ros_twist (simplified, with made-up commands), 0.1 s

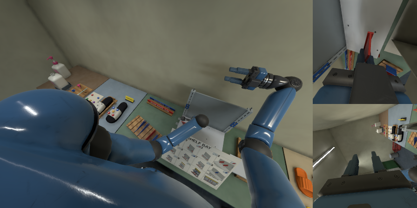R 651 -76 611, -7 100 -5, -5 -5 -100, 40. L 544 -10 187, 29 19 -94, -96 5 -29, 7. Base. Camera 97 36 926, 54 29 -79, 48 -88 0

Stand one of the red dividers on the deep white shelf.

right_twist: {linear: {x: 0.000, y: 0.000, z: 0.000}, angular: {x: 0.00, y: 0.00, z: 0.00}}
right_gripper: {position: 0.040}
left_twist: {linear: {x: 0.014, y: -0.078, z: -0.005}, angular: {x: 0.21, y: -0.07, z: -0.70}}
left_gripper: {position: 0.000}
cmd_vel: {linear: {x: 0.000, y: 0.000}, angular: {z: 0.00}}
